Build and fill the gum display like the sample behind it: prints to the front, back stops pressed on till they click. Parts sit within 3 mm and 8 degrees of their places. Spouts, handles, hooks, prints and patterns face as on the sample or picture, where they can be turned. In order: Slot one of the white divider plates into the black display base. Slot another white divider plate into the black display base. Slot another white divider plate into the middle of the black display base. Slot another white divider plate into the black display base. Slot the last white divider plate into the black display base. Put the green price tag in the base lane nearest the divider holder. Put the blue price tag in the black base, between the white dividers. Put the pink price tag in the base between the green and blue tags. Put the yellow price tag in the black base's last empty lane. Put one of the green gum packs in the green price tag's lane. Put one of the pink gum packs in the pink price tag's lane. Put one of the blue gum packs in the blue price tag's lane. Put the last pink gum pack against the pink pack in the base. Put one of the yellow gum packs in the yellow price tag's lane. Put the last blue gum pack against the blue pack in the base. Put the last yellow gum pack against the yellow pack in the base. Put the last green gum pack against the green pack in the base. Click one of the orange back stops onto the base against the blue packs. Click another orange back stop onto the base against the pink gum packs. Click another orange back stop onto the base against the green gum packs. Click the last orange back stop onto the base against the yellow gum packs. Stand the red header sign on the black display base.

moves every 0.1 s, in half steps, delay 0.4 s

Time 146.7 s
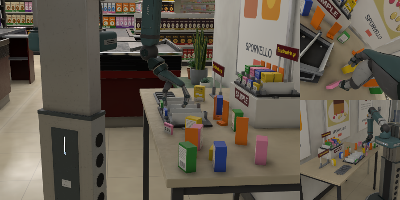C514 R526597628498599485597498474061t515509624i522584625m504585625e496457640

B432496583
B433496580
B436496578
B439496574
B444496568
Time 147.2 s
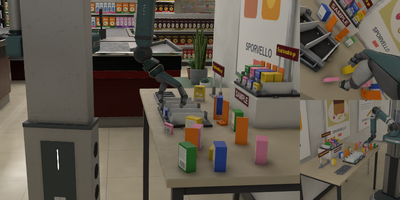C514 R523597622503599485600498507061t515509624i522584625m504585625e490457626

B449497561
B454498554
B462498545
R500500500 B469499537
B477499528
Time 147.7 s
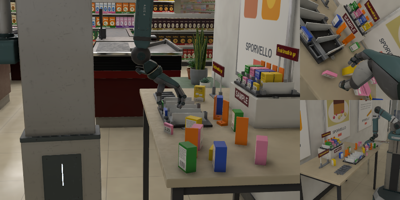C514 R521597619507599486595498530061t515509624i522584625m504585625e489457614

B485499518
B493499510
R500500500
hold
hold
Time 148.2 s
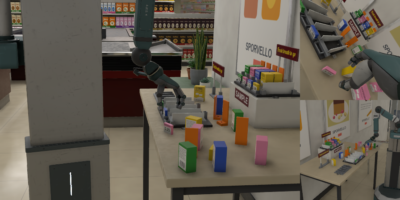C514 R521597616508599487591498541061t515509624i522584625m504585625e490457607

hold
hold
hold
hold
hold
